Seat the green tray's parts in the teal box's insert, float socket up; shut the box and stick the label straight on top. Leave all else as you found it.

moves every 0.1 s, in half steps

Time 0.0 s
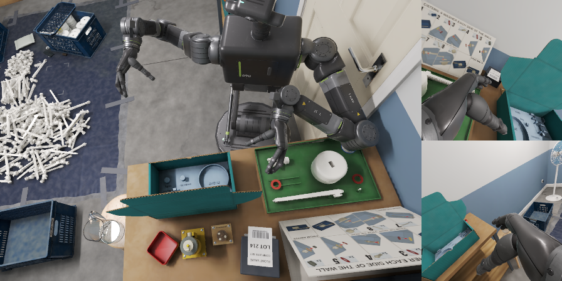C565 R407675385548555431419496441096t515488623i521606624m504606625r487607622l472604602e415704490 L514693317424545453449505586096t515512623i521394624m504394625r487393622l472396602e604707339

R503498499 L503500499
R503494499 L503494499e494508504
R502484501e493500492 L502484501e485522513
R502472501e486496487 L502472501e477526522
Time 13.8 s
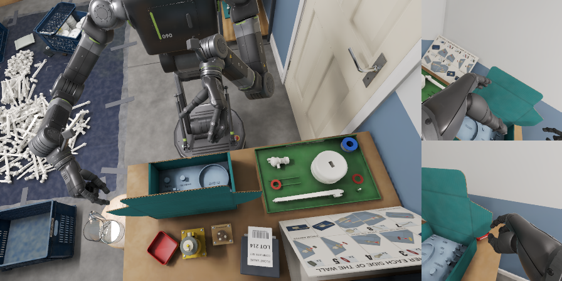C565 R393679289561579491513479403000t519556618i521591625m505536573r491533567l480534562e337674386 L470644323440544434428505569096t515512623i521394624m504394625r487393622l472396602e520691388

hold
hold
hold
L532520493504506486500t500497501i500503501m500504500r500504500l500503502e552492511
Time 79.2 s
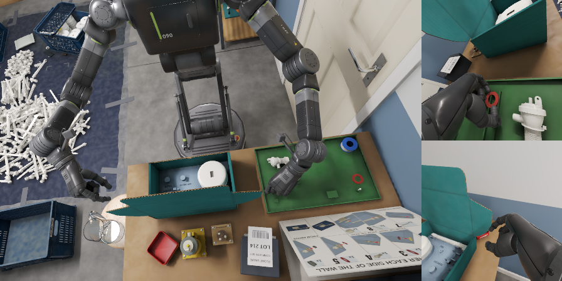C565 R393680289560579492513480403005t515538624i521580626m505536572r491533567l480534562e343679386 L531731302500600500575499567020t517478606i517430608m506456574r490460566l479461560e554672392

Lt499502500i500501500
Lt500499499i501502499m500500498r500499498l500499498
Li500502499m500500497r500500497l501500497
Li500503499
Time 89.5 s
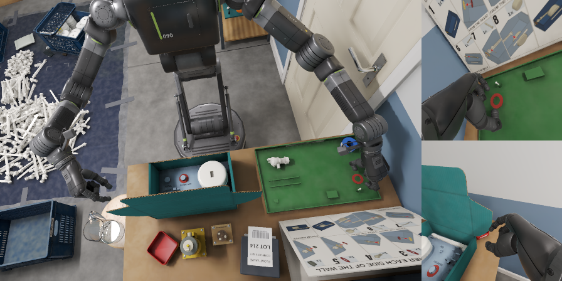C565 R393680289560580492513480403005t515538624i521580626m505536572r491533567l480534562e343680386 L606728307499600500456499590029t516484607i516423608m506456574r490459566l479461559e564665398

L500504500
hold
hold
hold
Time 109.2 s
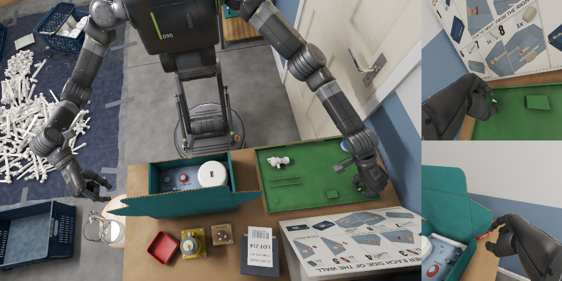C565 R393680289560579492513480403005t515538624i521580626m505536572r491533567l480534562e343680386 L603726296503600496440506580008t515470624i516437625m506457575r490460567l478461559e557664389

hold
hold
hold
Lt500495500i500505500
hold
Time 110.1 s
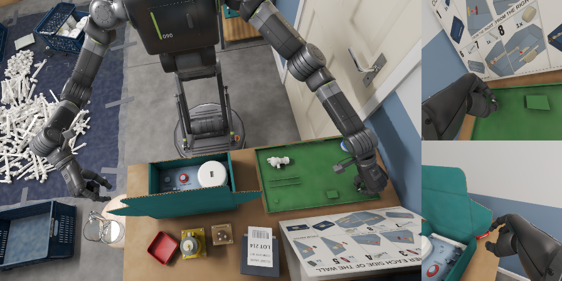C565 R393680289560579492513480403005t515538624i521580626m505536572r491533567l480534562e343680386 L603726296503600496440506580000t515464625i516445626m506457575r490460567l478461559e556663388

Lt500499500i500505500
Lt500495498i500506498m500500499r500500499
Lt500493498i501506498m500500497r500500497l501500498
Lt500494498
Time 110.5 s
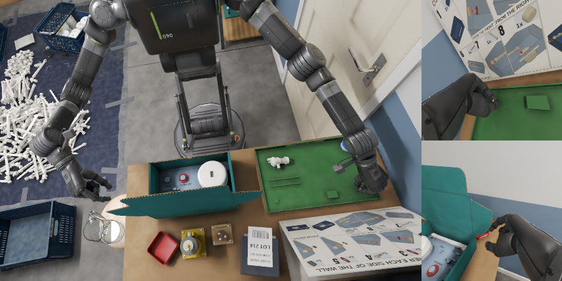C565 R393680289560579492513480403005t515538624i521580626m505536572r491533567l480534562e343680386 L603726296503600495440506580000t515462624i517448625m506457573r490460565l479461558e556663388

Lm500500497r500500497l501500497
Lm500500497r500500497
Lt501496499m500500497l500499498
hold
Lm500499498r500499498
Lt501495499
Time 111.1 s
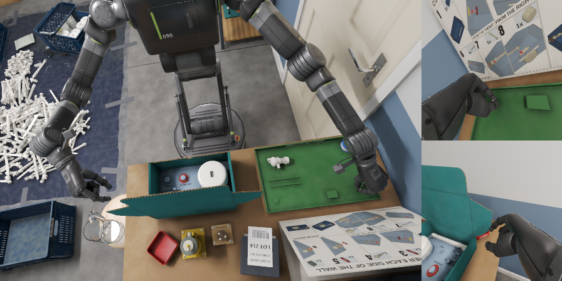C565 R393680289560579492513480403005t515538624i521580626m505536572r491533567l480534562e343680386 L603726296503600496440506580000t515462624i517448625m506456568r490459561l479460555e556663388

Ll500500499
Li501505498
hold
L499494502m500500499
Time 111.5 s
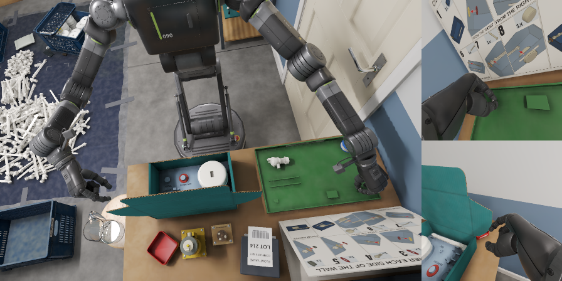C565 R393680289560579492513480403005t515538624i521580626m505536572r491533567l480534562e343680386 L603726296503600496440506580000t515462624i517448625m506456568r490459560l478460554e556663388

L497476503r500499499
L489456504500502500500t501495499
L463448505500506500500t501496499i500504499
L431452506500510500500m500500501r500500501
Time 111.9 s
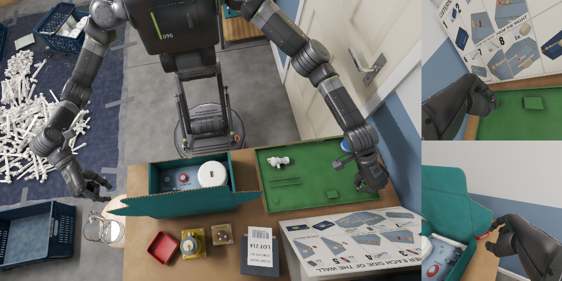C565 R393680289560579492514480403005t515538624i521580626m505536572r491533567l480534562e343680386 L598718296504600496443506582000t515462624i517448625m506456567r490458559l478460554e560664393

L403460506500514500500e526510540
L392466506501516503500
L385468507501518503500i501505498
L385468507501518503500t502494498i501506498r500500499
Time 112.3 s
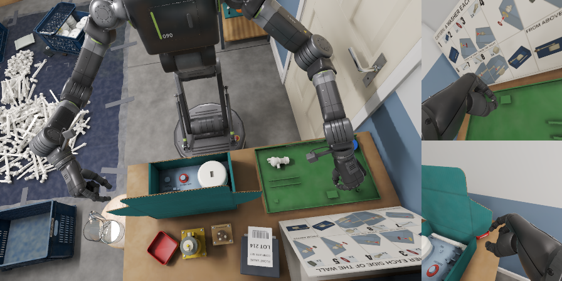C565 R393680289560579492513480403005t515538624i521580626m505536572r491533567l480534562e343679386 L577712297503600495452505588000t515462624i517448625m506456568r490458560l478460554e564666400

L383466506500518500500t502493498i501507498m500500499
L383466506500516500500m500500498r499500498l500499499
L383466506502516501500
L383466506501518503500i501507497m500500498l500499499e490502484
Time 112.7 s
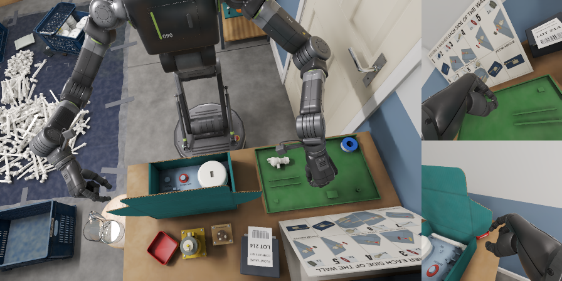C565 R393680289560579492514480403005t515538624i521580626m505536572r491533567l480534562e343680386 L554705299502600495462505592000t516461624i517448626m506456566r490458559l478459553e563668400

L383466506499518502500t501493498r500499499e487500481
L386470509500518500500
L387472512500518500500
L383480515502518501500t501494498i501505498l501500499
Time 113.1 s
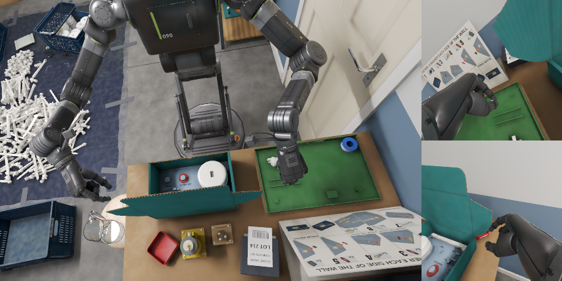C565 R393680289560579492514480403005t515538624i521580626m505536572r491533567l480534562e343680386 L531700300502600495474506596000t515461624i517448625m506456565r490457558l478459553e560669396

L384486517502516501500t501495499i501504499r500501500l501500500
L385492520500516500500t501496499i500503499m500500501r500501501l501501501
L387496516500518500500m500500502r500501502
L386498509501518503500i500505499l500501502e457510465
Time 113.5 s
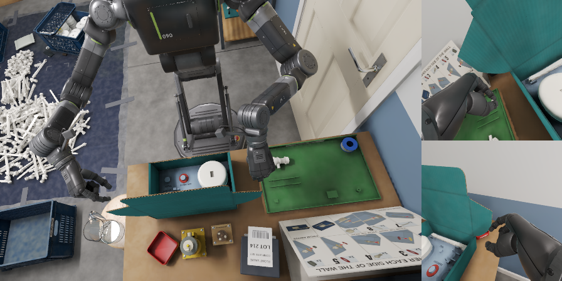C565 R393680289560579492513480403005t515538624i521580626m505536572r491533567l480534562e343680386 L507699303501600495486505599000t515461624i516447625m506456566r490458559l479460554e553672391

L388498499501518503500m500500502e449504457
L389498487500518500500
L390498476500518500500
L389500469500518500500
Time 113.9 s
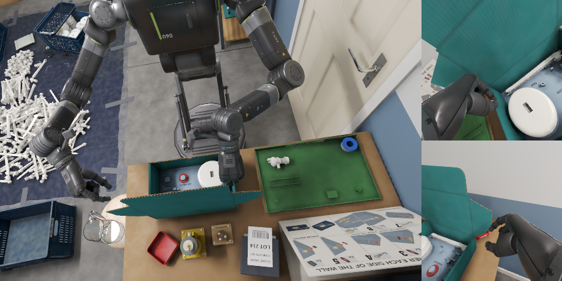C565 R393680289560579492513480403005t515538624i521580626m505536572r491533567l480534562e343680385 L484699300500600495498505600000t515462624i517448626m506456568r490459560l478460555e541673382

L393510469500516500500
L395522474497516501500
L401540486497516501500
L408554495499514502500e437512489
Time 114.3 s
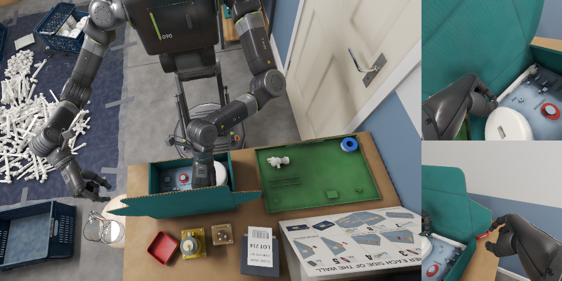C565 R392680289560579492513480403005t515538624i521580626m505536572r491533567l480534562e343680385 L463705295500600495509505599000t515462624i517448626m506456568r490458560l478460555e525674375

L426562499500512500500t501494498i501505498
L447562500497508501500m500500499l501500499
L472562503497504501500t501492498i501507498r500500499
L491556505t501492498m500500498r500499498l500499498
